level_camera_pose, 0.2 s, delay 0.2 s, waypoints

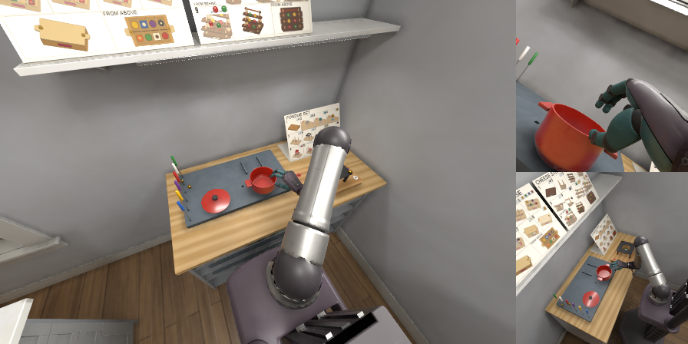R 87 689 544, -63 56 53, -39 -83 40, 36, tips 15 21 124, 24 73 126, 6 72 125, -10 41 66, -21 39 59. Base. Camera 832, 0 76 65, 100 0 0
R522672386437556553461417540036t500500500i500500500m500500500r500500500l500500500 B500500500

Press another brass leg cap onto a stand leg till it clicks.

R522672386436555554461417539037t500499500m500501500r500500499
